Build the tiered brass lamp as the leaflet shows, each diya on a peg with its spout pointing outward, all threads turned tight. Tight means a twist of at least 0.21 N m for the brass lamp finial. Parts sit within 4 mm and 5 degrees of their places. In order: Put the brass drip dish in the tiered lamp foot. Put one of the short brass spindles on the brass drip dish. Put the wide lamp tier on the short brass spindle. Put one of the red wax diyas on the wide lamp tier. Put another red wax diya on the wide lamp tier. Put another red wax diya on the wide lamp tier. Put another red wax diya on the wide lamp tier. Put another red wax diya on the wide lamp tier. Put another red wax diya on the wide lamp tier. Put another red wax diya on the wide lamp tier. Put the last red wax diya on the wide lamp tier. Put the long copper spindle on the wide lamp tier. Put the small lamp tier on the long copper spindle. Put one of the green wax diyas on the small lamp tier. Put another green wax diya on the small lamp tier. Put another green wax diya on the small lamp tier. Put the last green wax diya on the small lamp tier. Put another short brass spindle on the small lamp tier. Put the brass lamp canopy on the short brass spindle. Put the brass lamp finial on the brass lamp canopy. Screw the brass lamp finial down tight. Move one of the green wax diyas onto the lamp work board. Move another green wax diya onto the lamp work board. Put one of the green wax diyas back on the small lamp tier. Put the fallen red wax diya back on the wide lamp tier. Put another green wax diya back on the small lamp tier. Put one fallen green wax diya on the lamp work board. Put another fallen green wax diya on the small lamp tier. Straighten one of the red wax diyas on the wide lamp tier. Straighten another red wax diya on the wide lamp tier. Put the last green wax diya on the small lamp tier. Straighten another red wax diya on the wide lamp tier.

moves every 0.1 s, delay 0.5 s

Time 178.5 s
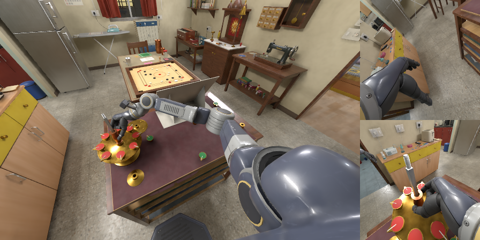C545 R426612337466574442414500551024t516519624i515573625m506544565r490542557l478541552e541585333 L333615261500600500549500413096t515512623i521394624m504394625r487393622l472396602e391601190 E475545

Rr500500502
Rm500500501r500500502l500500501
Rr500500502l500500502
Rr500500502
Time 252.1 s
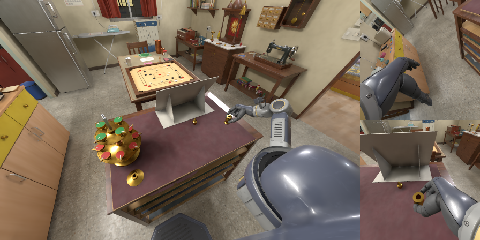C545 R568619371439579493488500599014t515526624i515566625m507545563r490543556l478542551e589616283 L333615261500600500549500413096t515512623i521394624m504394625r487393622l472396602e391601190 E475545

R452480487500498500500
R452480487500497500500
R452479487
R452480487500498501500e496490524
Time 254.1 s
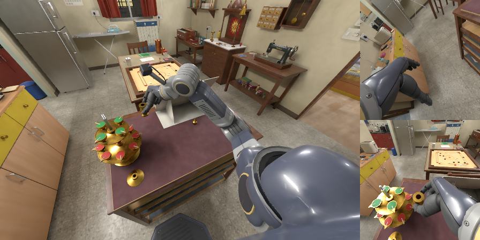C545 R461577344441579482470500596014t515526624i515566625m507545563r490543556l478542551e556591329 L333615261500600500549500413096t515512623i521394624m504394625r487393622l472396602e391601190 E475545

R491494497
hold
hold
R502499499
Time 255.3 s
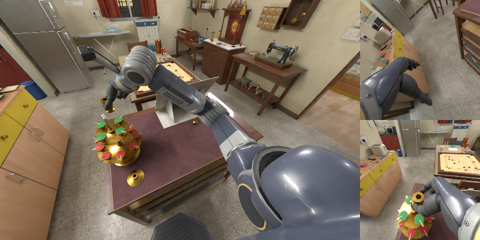C545 R435566338442579479466500594014t515526624i515566625m507545563r490543556l478542551e533577334 L333615261500600500549500413096t515512623i521394624m504394625r487393622l472396602e392601190 E475545

R484500497
R480502496
R482504496
R490508497
R499512499
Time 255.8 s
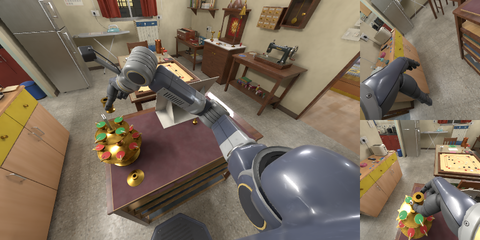C545 R435566337442579479466500594014t515526624i515566625m507545563r490543556l478542551e534577334 L333615261500600500549500413096t515512623i521394624m504394625r487393622l472396602e391601189 E475545

R503514500e505508499
R503514500
R501514499
R501516499
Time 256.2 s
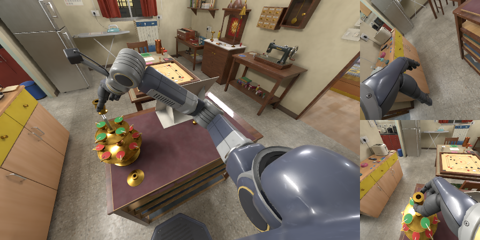C545 R427568336442579479466500594014t515526624i515566625m507545563r490543556l478542551e527576333 L333615261500600500549500413096t515512623i521394624m504394625r487393622l472396602e392601190 E475545

R501520499
R502525500
R502526500e508516496
R502524499e507513496
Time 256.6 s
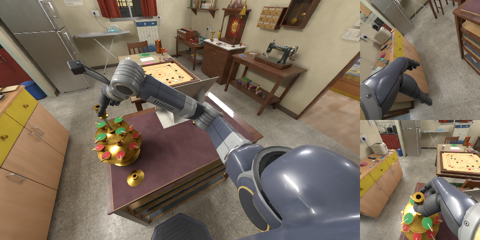C545 R426574336442579479466500594014t515526624i515566625m507545563r490543556l478542551e528580333 L333615261500600500549500413096t515512623i521394624m504394625r487393622l472396602e391601189 E475545

R502518499
R502512499t501511497i502489497
R502506499t500504499i500496499
Rt500499500i500501500
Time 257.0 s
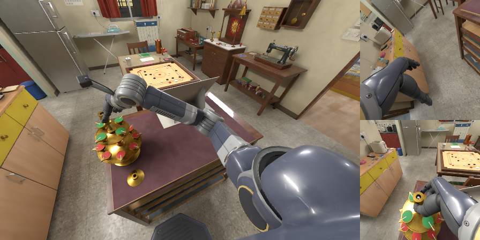C545 R426583336442579479466500594014t515526624i515566625m507545563r490543556l478542551e531587331 L333615261500600500549500413096t515512623i521394624m504394625r487393622l472396602e392601190 E475545

Rt500498500i500502500
Rt500497500i500503500
Rt500496500i500504500
Rt500495500i500506500m500499505r500498503l501498502
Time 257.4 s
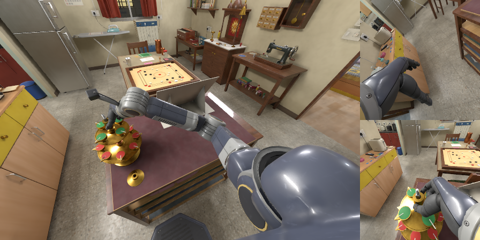C545 R426592336442579479466500594014t515526624i515566625m507545563r490543556l478542551e533592329 L333615261500600500549500413096t515512623i521394624m504394625r487393622l472396602e392601190 E475545

Rm500498507r500499503l500499503
Rm500498508r500498507l501498505
Rm499500506r500500504l500499503
Rm499501505r500500504
Rr500500502l500500502
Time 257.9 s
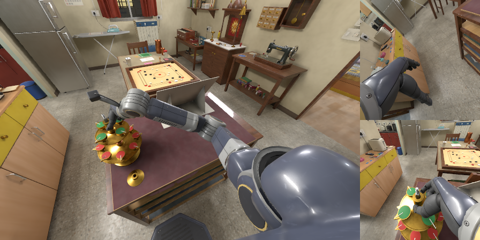C545 R426592336442579479466500594020t515522624i515570625m507545563r490543556l478542551e533592329 L333615261500600500549500413096t515512623i521394624m504394625r487393622l472396602e392601190 E475545

Rr500500502
Rr500500502
Rr500500502l500500502
Rr500499501
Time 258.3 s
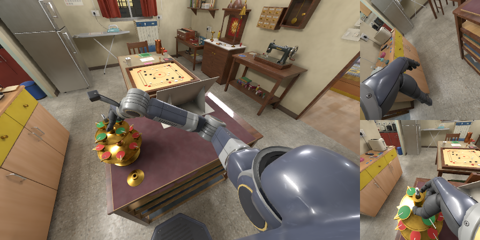C545 R426592336442579479466500594025t515519624i515574625m507543571r490541562l479540556e533592329 L333615261500600500549500413096t515512623i521394624m504394625r487393622l472396602e392601190 E475545

Rr500499501
R501499500l501500501
hold
R502499500
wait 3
R510493503t500499500i500501500
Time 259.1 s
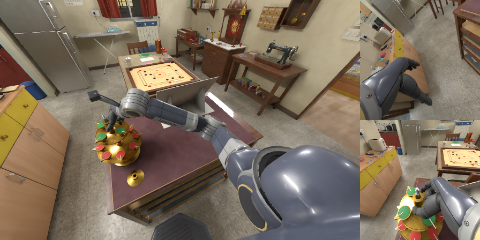C545 R426592336442579479466500594026t515519624i515575625m506544574r490540566l478540559e533592329 L333615261500600500549500413096t515512623i521394624m504394625r487393622l472396602e392601190 E475545

R521485506
R532479509
R538479509e525495504
R539497499500502498500e527503500
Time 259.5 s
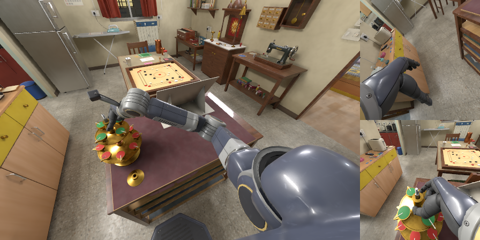C545 R426592336442579479466500594026t515519624i515575625m506544574r490540566l479540559e533592329 L333615261500600500549500413096t515512623i521394624m504394625r487393622l472396602e391601190 E475545

R537518487501504497500e526516492
R533530479501504497500e524524486
R529533476501504496500e522524485
R525535474501504496500e518524483
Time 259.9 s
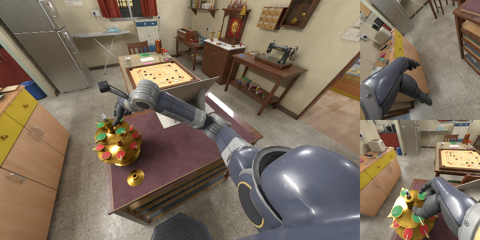C545 R436586339442579480467500594027t515518624i515576625m506544574r490540566l479540559e539591330 L333615261500600500549500413096t515512623i521394624m504394625r487393622l472396602e392601190 E475545

R521536473501505496500e514524482
R515537470500505496500e507523482
R509537467500505496500e501521483
R502536465501505496500e493519485
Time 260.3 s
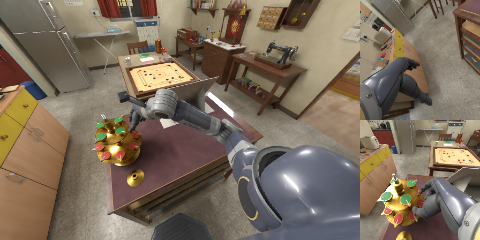C545 R451593334444581484472500596027t515518624i515576625m506544574r490540566l479540559e550597327 L333615261500600500549500413096t515512623i521394624m504394625r487393622l472396602e391601190 E475545

R496535464501504496500e485517487
R493535465500504496500e480515489
R490535468500503496500e480513490
R484534480501498497500e488508493
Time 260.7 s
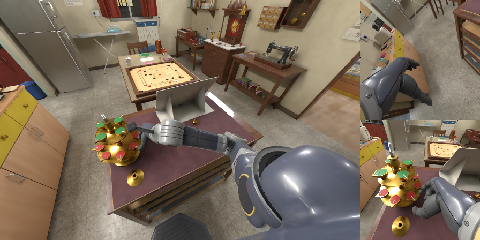C545 R458610322447584489479500598027t515518624i515576625m506544574r490540566l479540559e556607319 L333615261500600500549500413096t515512623i521394624m504394625r487393622l472396602e391601190 E475545

R479533493501493498500e496502498
R483529502500492499500e503500501
R489522506500493500500e507499501
R496511505e506499501
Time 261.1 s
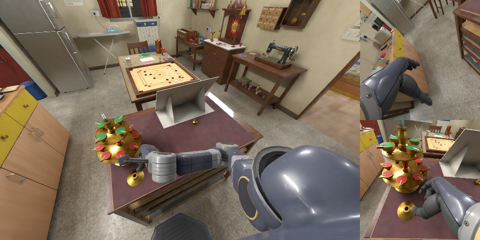C545 R456625307451587493485500599027t515518624i515576625m506544574r490540566l479540559e551615313 L333615261500600500549500413096t515512623i521394624m504394625r487393622l472396602e391601190 E475545

hold
hold
hold
R500505497
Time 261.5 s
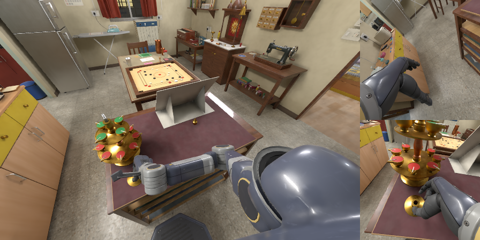C545 R449639304455589489477500597027t515518624i515576625m506544574r490540566l479540559e548617312 L333615261500600500549500413096t515512623i521394624m504394625r487393622l472396602e391601190 E475545

R499512495
R500514496
R501512499
R501508500
hold
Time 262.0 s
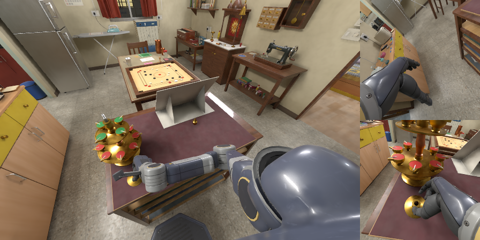C545 R448641305455588489475500597027t515518624i515576625m506544574r490540566l479540559e549617312 L333615261500600500549500413096t515512623i521394624m504394625r487393622l472396602e391601190 E475545

hold
Rt500504500i500496500
Rt500505500i500495500
hold
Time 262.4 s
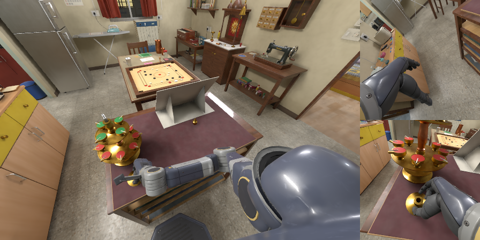C545 R447646304455588489475500597027t515518624i515576625m506544574r490540566l479540559e550618310 L333615261500600500549500413096t515512623i521394624m504394625r487393622l472396602e391601190 E475545

Rt500504500i500495500
Rt500503500i500495500
Rt500503500i500495500
Rt500503500i500495500
Rt500504500i500495500
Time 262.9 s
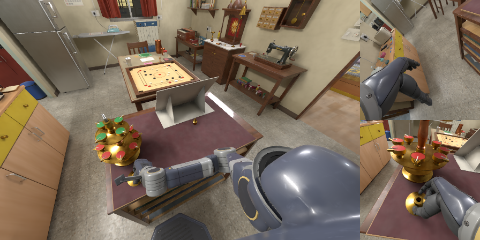C545 R447647304455588489475500597023t515520624i515573625m506544574r490540566l479540559e550619309 L333615261500600500549500413096t515512623i521394624m504394625r487393622l472396602e391601190 E475545

Rt500499500i500499500
Rt501508498i501491497m500500499r500500499l500500499
Rt501517495i502483494m500500497r500500497l500500497
Rt502524492i503477491
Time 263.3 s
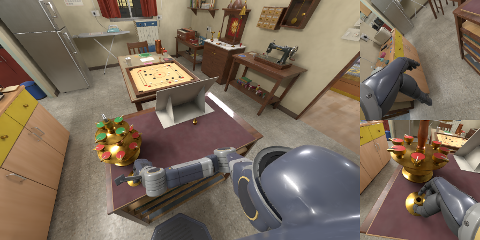C545 R447647304455588489475500597017t515524624i516568625m506544574r490540566l479540559e550619309 L333615261500600500549500413096t515512623i521394624m504394625r487393622l472396602e391601190 E475545

Rt502523493m500500497r500500497
R502499499t502523493i504478492m500500497r500500497l501501498
Rm500500497l501501498
Rm500500497r500500497l501501498
Rm500500497r500500497l500500498
R501498499
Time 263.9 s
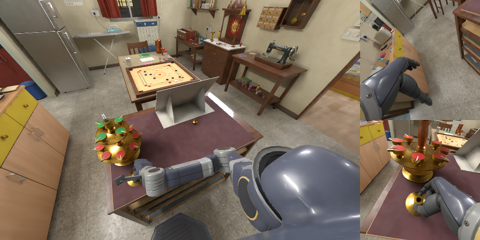C545 R447647304455588489475500597013t515527624i515565625m506544571r490540563l479540557e550618309 L333615261500600500549500413096t515512623i521394624m504394625r487393622l472396602e391601190 E475545

R501492500m500500497r500501497l500500498
R501484500e496496506
R502472499t503523493m500500497l500501498e491493509
R505461498500501500500e487493510
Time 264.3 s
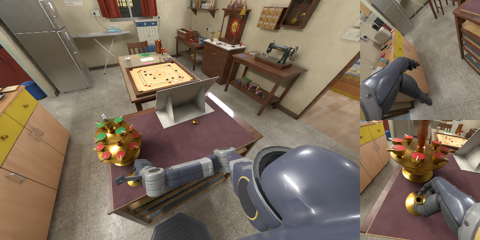C545 R447647304455588489475500597012t515527624i516565625m506544568r490540560l479541555e550619309 L333615261500600500549500413096t515512623i521394624m504394625r487393622l472396602e391601190 E475545

R513455499500503500500t504523493m500501498r499501499e489492510
R519453502500503500500e493490510
R520452509500500501500e499486514
R518451515500496500500r500502499e502481518
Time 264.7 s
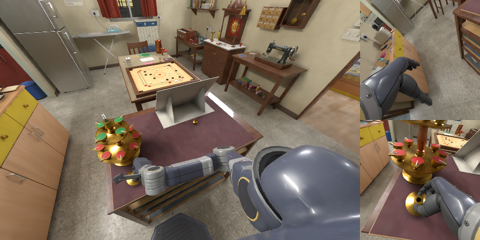C545 R447643304455588489475500597013t514527624i516565625m506544565r490541557l479541552e549618310 L333615261500600500549500413096t515512623i521394624m504394625r487393622l472396602e391601190 E475545

R514450519500494500500e501477520
R510449519500494500500e499474522
R505450519500493500500e494471521
R498449518500492500500e490468520
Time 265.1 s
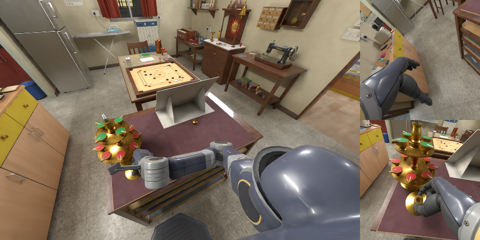C545 R453623304454588490478500597013t515527624i516565625m506545562r490542556l478542551e545614314 L333615261500600500549500413096t515512623i521394624m504394625r487393622l472396602e391601190 E475545

R491450518500492500500e486466519 L501499499
R486451517500492501500e483465516
R481454516500492501500e481467513
R479458514500492501500e480469509
